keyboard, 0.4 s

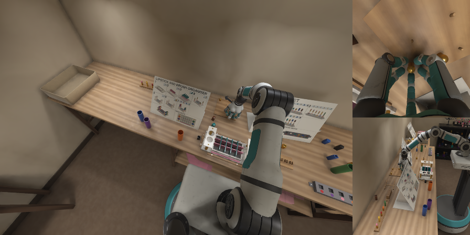R 439 848 586, 0 100 0, 95 0 -31, 32, tips 0 -24 146, 22 -7 146, 14 19 147, -14 19 146, -22 -7 146. Base. Camera 1676, 0 83 55, 100 0 0

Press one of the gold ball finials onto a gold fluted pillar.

> x9 thumb 0 4 0 index -5 2 0 middle -3 -4 0 ring 2 -3 0 little 4 1 0
